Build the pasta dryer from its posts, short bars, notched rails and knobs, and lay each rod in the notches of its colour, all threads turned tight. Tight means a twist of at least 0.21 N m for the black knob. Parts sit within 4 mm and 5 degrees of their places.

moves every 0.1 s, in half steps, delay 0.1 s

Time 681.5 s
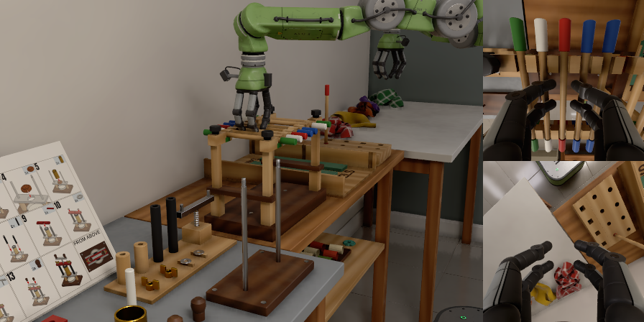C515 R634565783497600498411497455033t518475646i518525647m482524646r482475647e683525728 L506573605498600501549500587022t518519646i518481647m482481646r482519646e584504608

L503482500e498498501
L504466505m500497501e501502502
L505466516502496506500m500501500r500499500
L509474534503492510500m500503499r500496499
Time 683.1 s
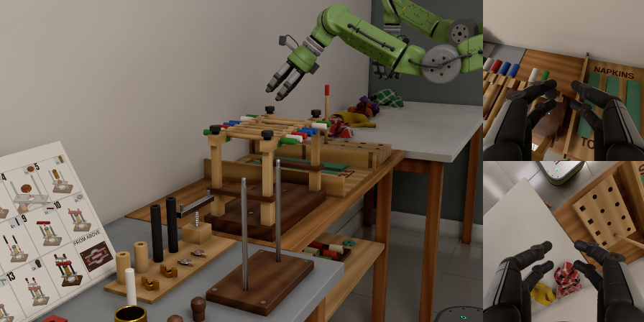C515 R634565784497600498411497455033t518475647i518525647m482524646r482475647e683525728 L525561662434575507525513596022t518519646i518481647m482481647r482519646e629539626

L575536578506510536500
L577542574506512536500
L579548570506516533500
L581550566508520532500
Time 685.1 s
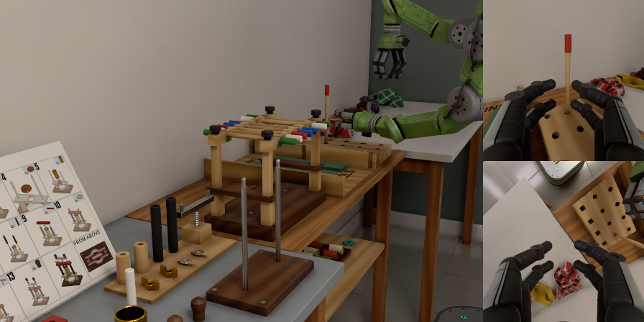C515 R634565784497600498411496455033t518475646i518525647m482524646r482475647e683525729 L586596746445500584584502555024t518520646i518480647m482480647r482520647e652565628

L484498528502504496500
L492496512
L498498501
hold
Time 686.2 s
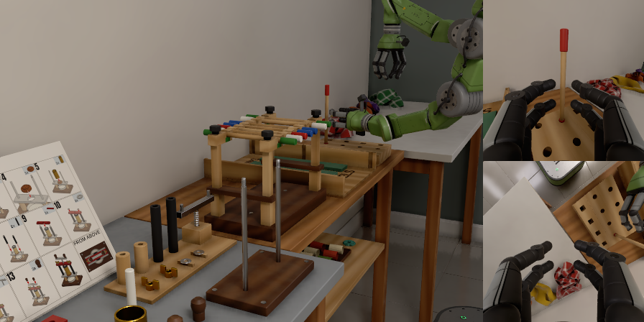C515 R634565784497600498411496455033t518475646i518525647m482524646r482475647e683525729 L583596753448501585585500552024t518520646i518480647m482480647r482520647e647563636

hold
hold
hold
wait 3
L493498513
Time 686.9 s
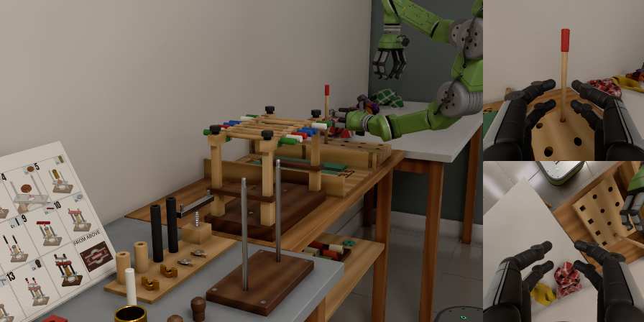C515 R634565784497600498411496455033t518475646i518525647m482524646r482475647e683525729 L583596752448500585585500552024t518520646i518480647m482480647r482520647e647563636

L482498529
L475498540
L475500540e466464563
L479498535
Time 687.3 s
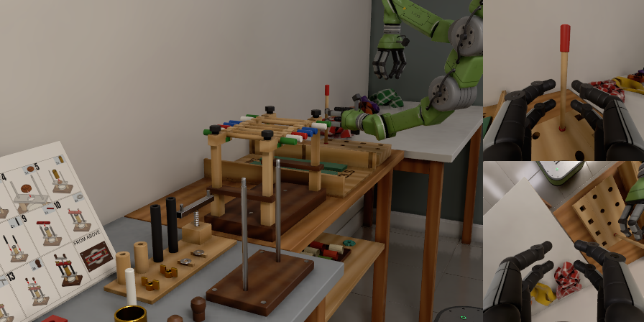C515 R634565784497600498411496455033t518475647i518525647m482524646r482475647e683525729 L579596759448500585585500552024t518520646i518480647m482480647r482520647e644560643

L486498524
L493500511498500501500
hold
hold
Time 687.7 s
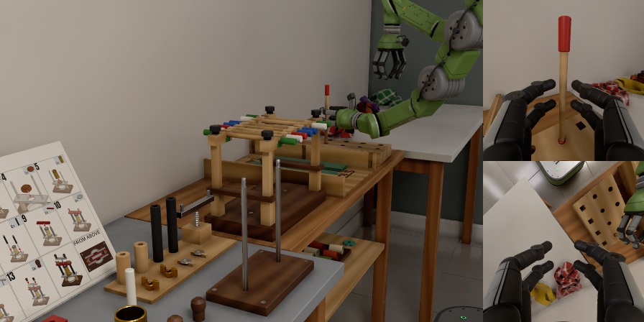C515 R634565784497600498411496455033t518475647i518525647m482524646r482475647e683525728 L576596764448500585585500552024t518520646i518480647m482480647r482520647e639554652

Lt500498500i500503500m500503500r500497500
Lt500496500i500505500m500505500r500495500
Lt500496500i500505500m500505500
Lt500496500i500505500m500505500r500495500
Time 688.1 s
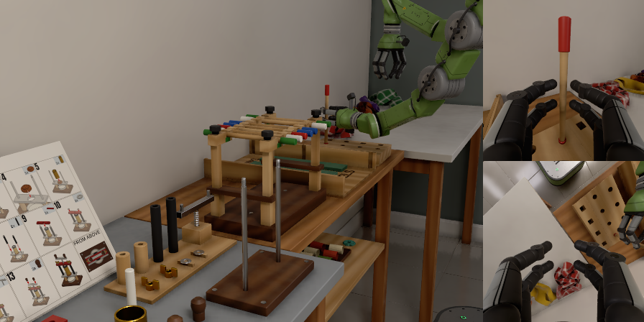C515 R634565784497600498411496455033t518475647i518525647m482524646r482475647e683525728 L576596764448500585585500552018t518517646i518483647m482483647r482517647e639554652

Lt500496500i500505500m500505500r500495500
Lt500496500i500505500m500505500r500495500
Lt500496500i500505500m500505500r500495500
Lt500498499i500504498m500504498r500496498
Lt500494497i500511495m500511495r500489495
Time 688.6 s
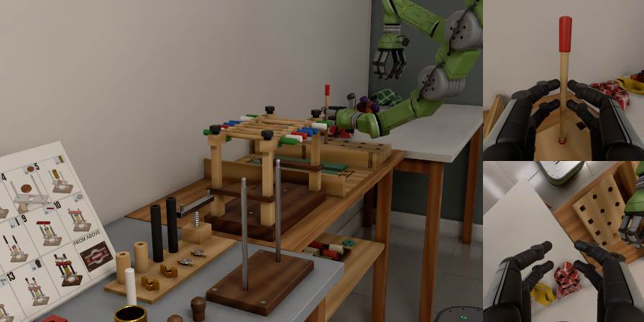C515 R634565784497600498411496455033t518475647i518525647m482524646r482475647e683525728 L576596764448500585585500552009t518513647i518487647m482487647r482513647e639554652

Lt500489494i500517491m500517491r500483491
L500496497t500488494i500517491m500518491r500482491
L500488497t500489495i500517492m500517492
L500478497
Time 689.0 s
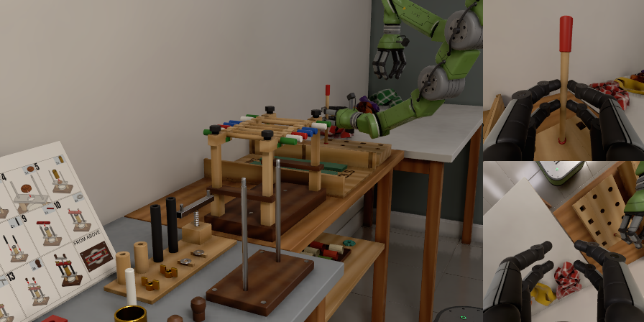C515 R634565784497600498411496455033t518475646i518525647m482524646r482475647e683525728 L576596764448500585585500552007t518512646i518489646m482489646r482511646e639554652

L502468496
L502466496
L502462496
L500462497
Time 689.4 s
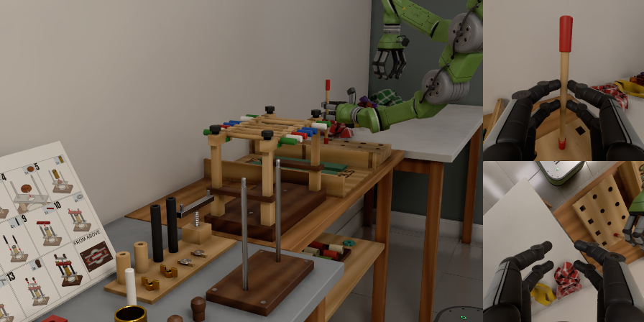C515 R634565784497600498411496455033t518475647i518525647m482524646r482475647e683525728 L576591764448500585585500552007t518512646i518489646m482489646r482511646e641556648

L500462497
L500466497
L502474499
L502484499
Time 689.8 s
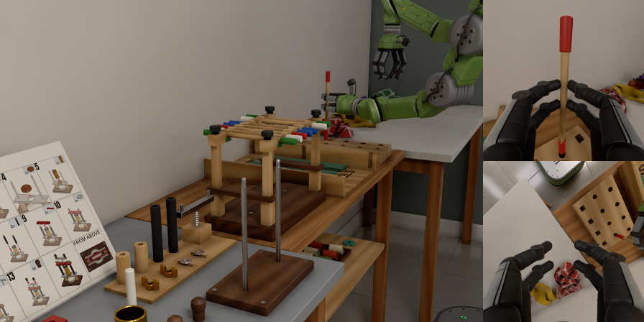C515 R634565784497600498411496455033t518475646i518525647m482524646r482475647e683525728 L576584764448501585585500552007t518512646i518489646m482489646r482511646e642558645

hold
L502496496
hold
hold
L496482495500494497500
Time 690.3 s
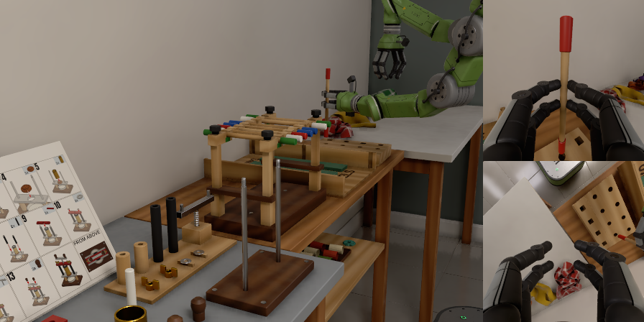C515 R634565784497600498411496455033t518475647i518525647m482524646r482475647e683525728 L576582764448500585585500552007t518512646i518489646m482489646r482511646e643558644

L491464492499490496500
L489456486499488496500
L489458476498486494500
L486458470497482492500
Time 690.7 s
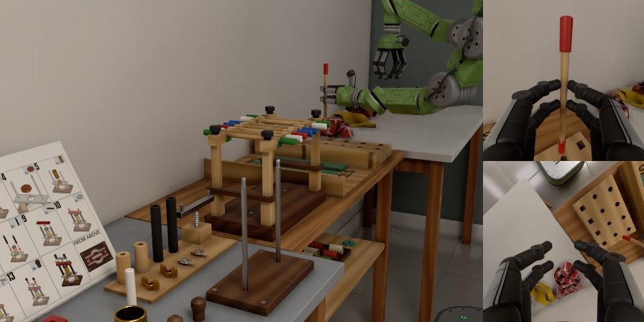C515 R634565784497600498411496455033t518475647i518525647m482524646r482475647e683525728 L574576762443502582582499557007t518512646i518489646m482489646r482511646e644557643

L481456454497478490500
L477454429496472485500
L475462407495470481500e521466453
L476472399494470479500
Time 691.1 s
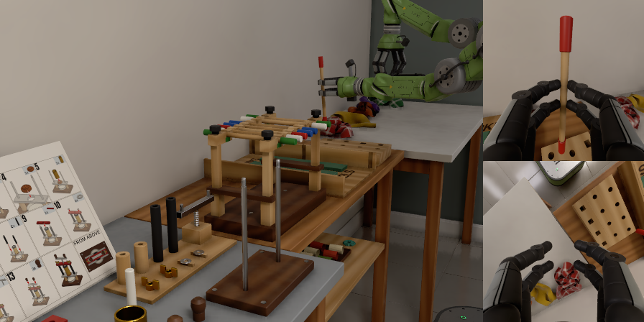C515 R634565784497600498411496455033t518475647i518525647m482524646r482475647e683525728 L570569752432510572572494569007t518512646i518489646m482489646r482511646e646546639

L476482399494470477500
L473482399494472474500
L466484399495474471500e511466463
L459484400495476471500
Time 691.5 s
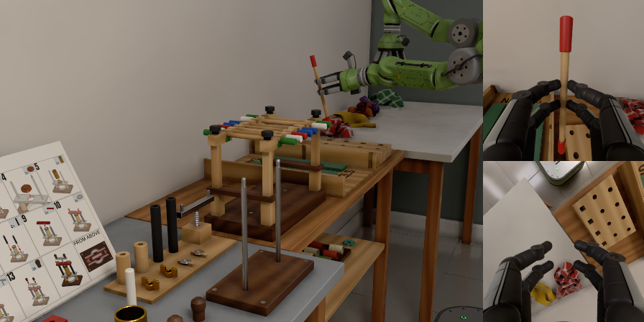C515 R634565784497600498411496455033t518475647i518525647m482524646r482475647e683525729 L565566731422526556555487583007t518512646i518489646m482489646r482511646e651539628

L449482403494478469500e499484480
L441478406492480468500e490494490
Re498500501 L433472415494484467500e475500507
L427468420493488465500
